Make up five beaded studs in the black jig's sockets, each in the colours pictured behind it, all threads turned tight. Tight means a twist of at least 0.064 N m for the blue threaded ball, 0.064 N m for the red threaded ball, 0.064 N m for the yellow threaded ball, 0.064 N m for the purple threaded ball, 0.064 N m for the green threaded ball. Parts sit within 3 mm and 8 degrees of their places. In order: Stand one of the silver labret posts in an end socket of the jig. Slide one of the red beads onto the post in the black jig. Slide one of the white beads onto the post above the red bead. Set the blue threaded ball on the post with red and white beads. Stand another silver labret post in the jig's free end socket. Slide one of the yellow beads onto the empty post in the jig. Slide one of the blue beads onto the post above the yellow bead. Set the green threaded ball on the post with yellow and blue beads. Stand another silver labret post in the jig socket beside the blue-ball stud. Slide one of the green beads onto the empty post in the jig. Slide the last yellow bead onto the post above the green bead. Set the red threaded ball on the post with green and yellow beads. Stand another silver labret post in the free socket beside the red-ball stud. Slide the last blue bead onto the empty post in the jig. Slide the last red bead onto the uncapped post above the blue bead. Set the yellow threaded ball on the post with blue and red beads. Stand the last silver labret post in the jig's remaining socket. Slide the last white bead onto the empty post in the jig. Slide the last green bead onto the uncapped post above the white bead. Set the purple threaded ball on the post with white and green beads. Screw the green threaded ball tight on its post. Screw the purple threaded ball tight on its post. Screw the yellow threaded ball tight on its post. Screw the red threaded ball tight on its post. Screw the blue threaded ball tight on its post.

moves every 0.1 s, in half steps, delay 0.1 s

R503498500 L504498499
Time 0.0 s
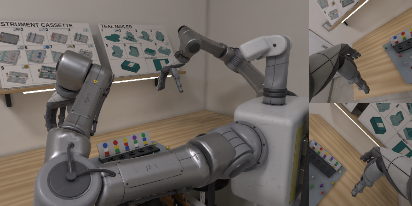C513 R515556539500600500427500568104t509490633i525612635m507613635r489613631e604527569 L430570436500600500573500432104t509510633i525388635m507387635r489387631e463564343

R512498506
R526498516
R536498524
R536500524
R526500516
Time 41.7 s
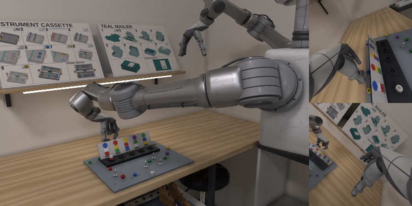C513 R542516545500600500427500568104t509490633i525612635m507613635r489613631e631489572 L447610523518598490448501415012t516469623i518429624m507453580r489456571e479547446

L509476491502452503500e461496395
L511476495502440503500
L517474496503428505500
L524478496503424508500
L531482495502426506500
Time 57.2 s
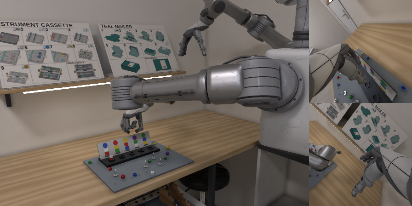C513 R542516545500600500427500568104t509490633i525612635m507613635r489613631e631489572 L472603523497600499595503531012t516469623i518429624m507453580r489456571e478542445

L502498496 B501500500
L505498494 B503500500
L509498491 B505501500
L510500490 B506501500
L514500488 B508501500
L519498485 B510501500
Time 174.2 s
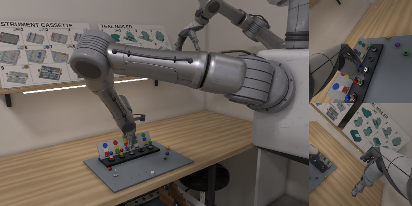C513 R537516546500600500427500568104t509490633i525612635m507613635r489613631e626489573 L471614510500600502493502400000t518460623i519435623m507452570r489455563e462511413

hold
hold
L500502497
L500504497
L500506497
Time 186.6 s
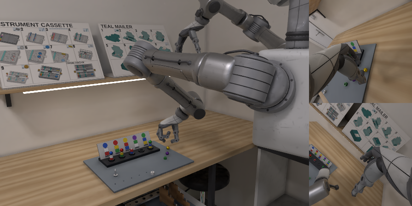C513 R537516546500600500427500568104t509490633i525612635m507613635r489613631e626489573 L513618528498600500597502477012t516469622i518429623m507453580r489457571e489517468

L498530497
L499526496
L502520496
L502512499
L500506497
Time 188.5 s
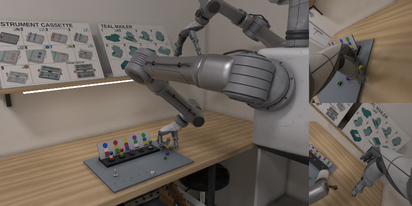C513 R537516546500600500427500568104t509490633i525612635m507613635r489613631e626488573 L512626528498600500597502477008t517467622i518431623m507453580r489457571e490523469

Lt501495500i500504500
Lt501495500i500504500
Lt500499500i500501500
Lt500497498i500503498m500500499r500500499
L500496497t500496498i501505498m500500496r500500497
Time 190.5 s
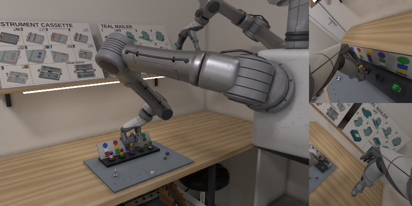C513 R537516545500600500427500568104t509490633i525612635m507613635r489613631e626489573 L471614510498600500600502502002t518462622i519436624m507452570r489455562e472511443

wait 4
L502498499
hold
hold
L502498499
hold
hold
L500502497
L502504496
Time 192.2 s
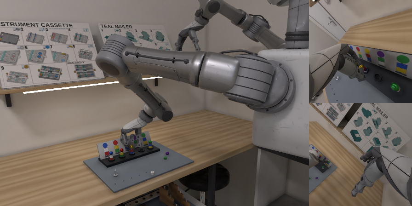C513 R537516545500600500427500568104t509490633i525612635m507613635r489613631e626489573 L471616510498600500600502502002t518462622i519436624m507452570r489455562e472513443

L500502497500506500500
L500500497500518500500
L500500497500530500500
L500500497500540500500t500495499r500499499e489492474
L500500497500548500500t500495499
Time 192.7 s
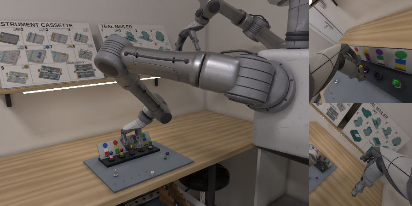C513 R537516545500600500427500568104t509490633i525612635m507613635r489613631e626489573 L471616510498600500599502490002t518462622i519436624m507452570r489455562e470513441

L499500498500552500500t500495499
L499500498502556499500t500495498e482498454
L499500498502560499500t500495498
L499500498502562499500t500495499
L499500498502562499500t500496499e486498452
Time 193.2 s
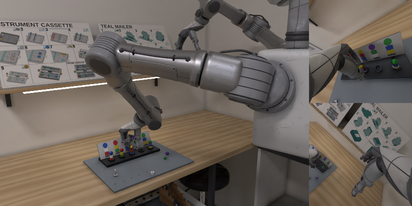C513 R537516545500600500427500568104t509490633i525612635m507613635r489613631e626489573 L471616510498600501583502444002t518462622i519436624m507452570r489454562e466511430

L499500498502560499500t500496499
L499500498500556500500t500495499
L499500498500548500500t500495499
L500500500500536497500t500495499
L500500500500520497500t500495499
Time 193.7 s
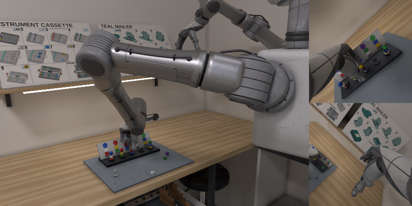C513 R537516545500600500427500568104t509490633i525612635m507613635r489613631e626489573 L471616510498600501544502410002t518462622i519436624m507452570r489454562e464510420

L502500499502508499500t500495499
Lt500495498
Lt500495498
Lt499495498
Lt499498500i500502499
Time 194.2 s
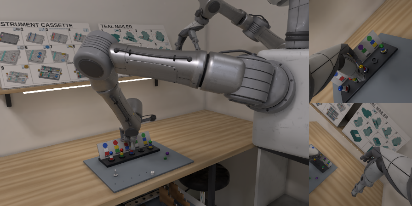C513 R537516545500600500427500568104t509490633i525612635m507613635r489613631e626489573 L471616510499600502535502407002t518462622i519436624m507452570r489454562e463511418

L500498500t500500501i500501500
Lt500501500i500499500
hold
Lt500501500i500499500
Lt500501500i500498500
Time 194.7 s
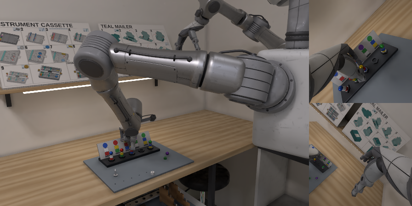C513 R537516545500600500427500568104t509490633i525612635m507613635r489613631e626489573 L471616510499600502536502407004t517464622i519434624m507452570r489454562e463511418

Lt499504500i499496500
Lt499504500
Li500498500m500500501r500500501
Lt500501500m500501505r500502505
Lm500500507r500502507
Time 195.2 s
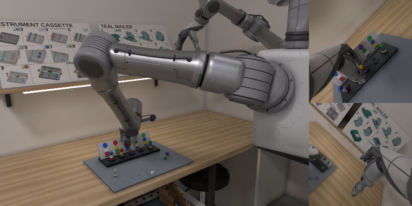C513 R537516545500600500427500568104t509490633i525612635m507613635r489613631e626489573 L470616510499600502536502407010t517468623i518431624m507452570r489454562e463511418

Lm500500507r500502507
L501486494m500500505r500501505
L499466488500498500500
L493460466501496502500m500500502
L486468434501492502500r500500501
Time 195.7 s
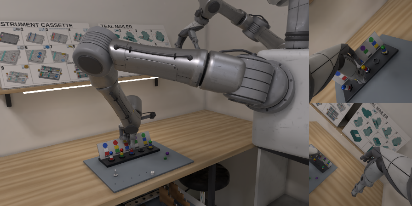C513 R536516545500600500427500568104t509490633i525612635m507613635r489613631e626489573 L470612509499600502537502407010t517468622i518431624m507453579r489457571e463508417

L480482412503490500500
L475492405503488500500
L475498405503488500500
L476500407501488502500e504520397
L477508408501490502500e508528397
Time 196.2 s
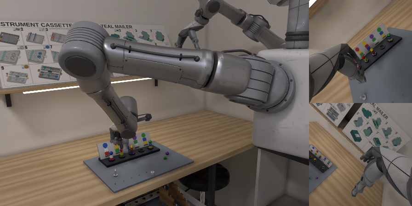C513 R536516545500600500427500568104t509490633i525612635m507613635r489613631e626489573 L464609486498600505546505411010t517468622i518431624m507453580r489457571e463507393

L479516410501490502500e513526410
L482524429503490500500e511522439
L490530458e504524471
L497526482500496500500
hold
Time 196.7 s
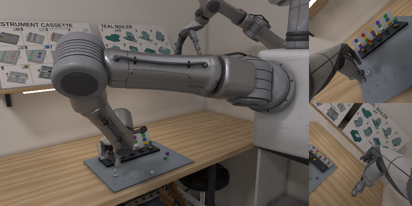C513 R536516545500600500427500568104t509490633i525612635m507613635r489613631e626489573 L459615468496600506552507415010t517468622i518431624m507453580r489457571e465514373

hold
hold
hold
L502498499
L502500499
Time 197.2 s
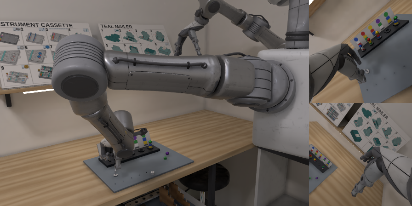C513 R536516545500600500427500568104t509490633i525612635m507613635r489613631e626489573 L459615468496600506553507415010t517468622i518431624m507453580r489457571e465515372

L502510499
L503518500
L503524500
L502526499
L502522499
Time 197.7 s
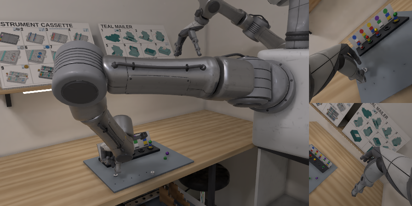C513 R536516545500600500427500568104t509490633i525612635m507613635r489613631e626489573 L459621468496600506553507415010t517468622i518431624m507453580r489457571e464519373

L502516499
L503510500
hold
L503500500
hold
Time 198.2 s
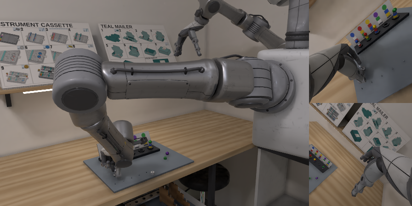C513 R536516545500600500427500568104t509490633i525612635m507613635r489613631e626489573 L459624468496600506553507415010t517468622i518431624m507453580r489457571e464522374

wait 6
Lt501496500i500504500
L503498500t501495500i500505500
Lt501495500i500505500
Lt501495500i501505500
Lt501495500i501505500
Lt501495500i501505500
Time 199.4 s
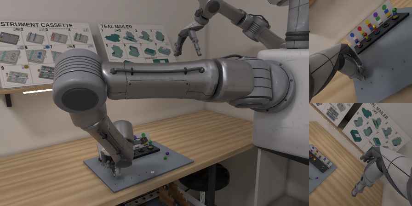C513 R536516545500600500427500568104t509490633i525612635m507613635r489613631e626489573 L459624468496600506553507415002t517462623i519436624m507453580r489457571e464522374

Lt501495500i500505500
Lt500499500i499501500
Lt500497499i500503498r500500499
Lt500494497i501506496m500500497r500500497
Lt501492496i502508495
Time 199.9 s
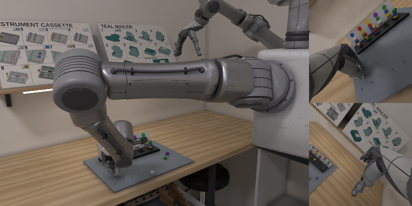C513 R536516545500600500427500568104t509490633i525612635m507613635r489613631e626489573 L459624468496600506553507415000t518459623i519440624m507453580r489457571e464522374

Lt501492496m500500496r500500497
L503484500t500492497i501507497m500500497r500500497
L504458502500502500500t501492498m500500497r500500497
L512448521500510500500t500492498m500500497r500500497
L527458552500520500500t500492498m500500497r500499497e492468545
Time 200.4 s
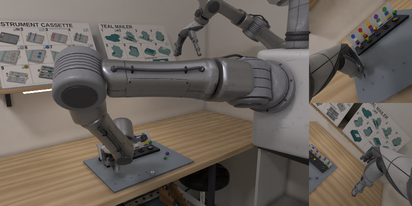C513 R536516545500600500427500568104t509490633i525612635m507613635r489613631e626489573 L459620469496600506552507415000t518458622i519441623m507453575r489456566e464519373

L535474578500528500500t500493497m500500497r500499497e486478574
L539486590498530501500
L541494591500532500500t500493497m500500497r500499497
L541496591500532500500
L540496589501530502500t500493497m500499497
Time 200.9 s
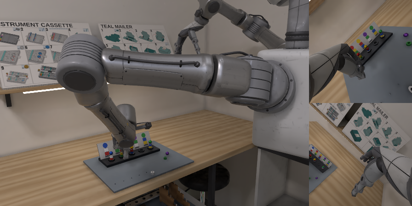C513 R536516545500600500427500568104t509490633i525612635m507613635r489613631e626489573 L468614488498600506531506405000t518458622i519440624m507453571r489455562e462514390

L542498588501530502500t500493497r500499499
L540500589502530499500t500493497e504504593
L539506587502530499500t500493497e509506596
L532514570500526500500t500493497
L523520543500518500500t500493497
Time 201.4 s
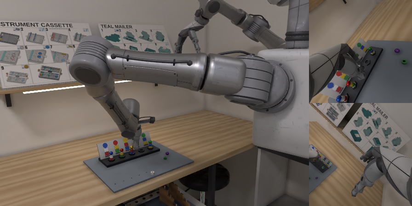C513 R536516545500600500427500568104t509490633i525612635m507613635r489613631e626489573 L478615512500600507503507400000t518458622i519440624m507452568r489454560e462514414

L511518519503510500500t500493497
Lt500493497
Lt500493497
Lt500493497
Lt500493497
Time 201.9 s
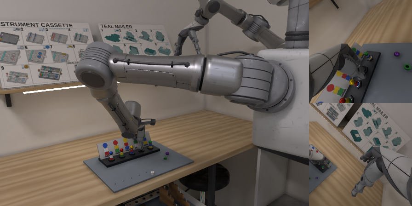C513 R536516545500600500427500568104t509490633i525612635m507613635r489613631e626489573 L481618518500600507494507400000t518458622i519440624m507452568r489454560e463518420

Lt500493497i502508496
Lt500493497
Lt500493497
L500498497t500493498
Lt500493498
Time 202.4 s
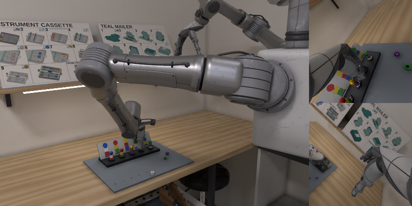C513 R537516545500600500427500568104t509490633i525612635m507613635r489613631e626489573 L481618518500600507494507400000t518458622i520441623m507452568r489454560e463518420

Lt500492498
Lt500492497
L502500499500498500500t500492497
L502500499500488500500t500492497
L502502499500480500500t500492497
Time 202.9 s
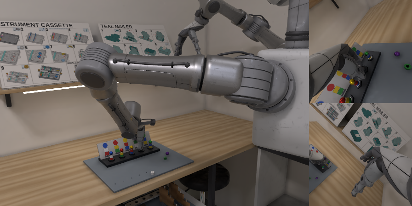C513 R537516545500600500427500568104t509490633i525612635m507613635r489613631e626489573 L481618518500600507494507400000t518458622i520441623m507452568r489454560e463518420

L502502499500486500500t500492497
L502504499t500492497
L502506499t500492497
L502506499t500492497
L499504498t500492497
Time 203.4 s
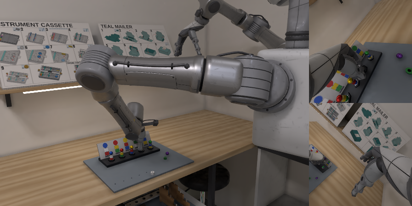C513 R537516545500600500427500568104t509490633i525612635m507613635r489613631e626489573 L481620518500600507503507400000t518458622i520441623m507452568r489454560e462520420

L500506500t500492497i500507497
Lt500492497
Lt500492498
Lt500492497
Lt500492497
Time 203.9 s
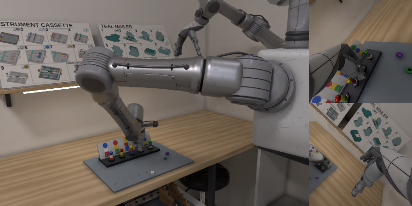C513 R536516545500600500427500568104t509490633i525612635m507613635r489613631e626489573 L481621518500600507503507400000t518458622i519441623m507452568r489454560e462521420

Lt500494498i501505498
Lt500498499i500502499
Lt500501500i500499500
hold
Lt500501500i500499500
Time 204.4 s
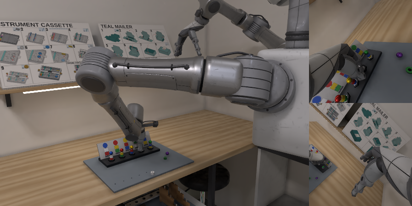C513 R537516545500600500427500568104t509490633i525612635m507613635r489613631e626489573 L481621518500600507503507400000t518459622i519441624m507452568r489454560e462521420

Li500499500
Lt500503500i500497500
Lt499507500i499493500m500501504r500501503
Lt499508500i499492500m500501507r500502506
Lm500502508r500503507
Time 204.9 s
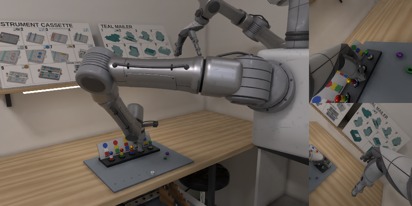C513 R537516545500600500427500568104t509490633i525612635m507613635r489613631e626489573 L480621518500600507503507400002t517463622i519437624m507452569r489454561e462521420

Lt500502500m499500507r500502507
Lm499500505r500501505
hold
Lm500500502r500500502
L502492496
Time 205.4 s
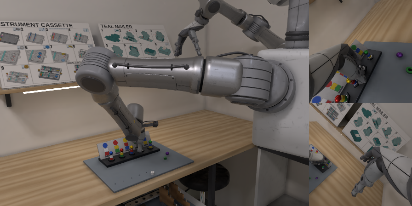C513 R537516545500600500427500568104t509490633i525612635m507613635r489613631e626489573 L481621518500600507503507400010t517468622i518430624m507453579r489457570e462521420

L503472490
L506452481
L516456450497502500500
L526476416496504501500
L531492398496506501500
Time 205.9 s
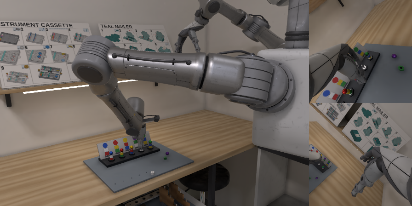C513 R537516545500600500427500568104t509490633i525612635m507613635r489613631e626489573 L483613511500600506503506400010t517468622i518430624m507453580r489457571e462514416

L530496393497506500500e498488423
L530500393496506498500
L531500395496506498500
L533502397494506499500
L532506402494506499500
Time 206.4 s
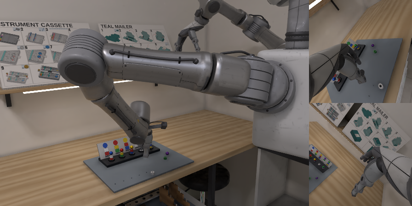C513 R536516545500600500427500568104t509490633i525612635m507613635r489613631e626489573 L490613483500600504498504400010t517468622i518430624m507453580r489457571e462511393

L524516430
L513526459497502500500
L504520485
hold
hold
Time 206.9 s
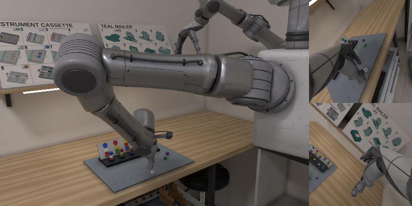C513 R536516545500600500427500568104t509490633i525612635m507613635r489613631e626489573 L494617470500600502495502400010t517468622i518430624m507453580r489457571e463514381

hold
L503498498
hold
L502506499
L502518499
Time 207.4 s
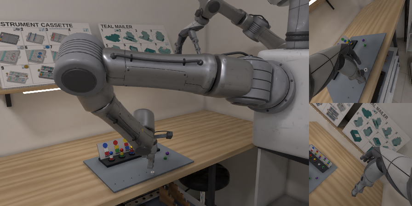C513 R536516545500600500427500568104t509490633i525612635m507613635r489613631e626489573 L494617470500600502495502400010t517468622i518430624m507453580r489457571e463514381

L502528499500502500500
L503530500
L504530499
L503524498e497524510
L502516499e497516507
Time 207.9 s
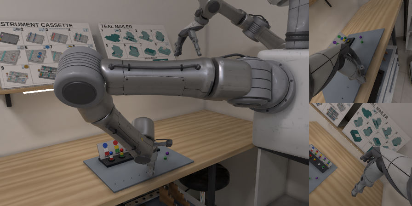C513 R536516545500600500427500568104t509490633i525612635m507613635r489613631e626489573 L494624470500600501494501400010t517468622i518430624m507453580r489457571e462521382

L502508499e499510506
L502504499e499504506
hold
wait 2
Lt500497500i500503500
Lt501495500i500504500
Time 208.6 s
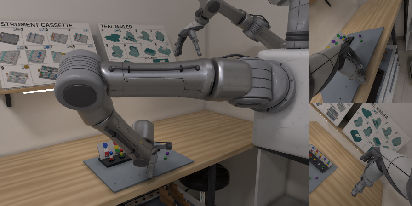C513 R536516545500600500427500568104t509490633i525612635m507613635r489613631e626489573 L494626470500600502494502400010t517468622i518431623m507453580r489457571e462522383

hold
Lt501495500i501504500
Lt501495500i501504500
L502502496i501504500
Lt501495500i500505500
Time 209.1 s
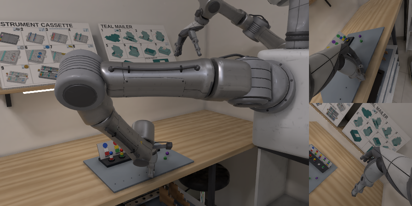C513 R537516545500600500427500568104t509490633i525612635m507613635r489613631e626489573 L494626471500600502494502400002t518461622i519433624m507453580r489457571e462522383

Lt500499500i500501500
Lt500497499i500504499m500500499r500499499
Lt500496498i501505498m500500496r500500497
L502488499i501506498
L500460503m500500497r500500497
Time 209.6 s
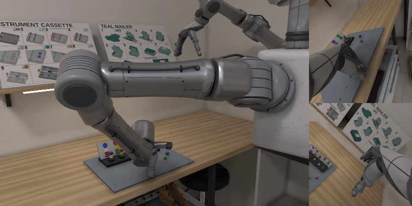C513 R536516545500600500427500568104t509490633i525612635m507613635r489613631e626489573 L494626470500600502494502400000t518459622i518433623m507453577r489457569e462522383

L493436525t500496499m500500497r500500497
L487434555t500496499m500500497r500500497
L481450581t500496499m500500497r500500497
L474472596500502500500t500496498m500500497r500499497
L472488603
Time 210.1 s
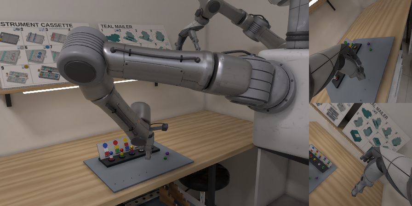C513 R537516545500600500427500568104t509490633i525612635m507613635r489613631e626489573 L490613483500600501494501400000t518459622i519434623m507453573r489457565e462510391

L472496603e503492603
L473498602t500496499m500499498r500499499
L472500600
L478502587
L485508562
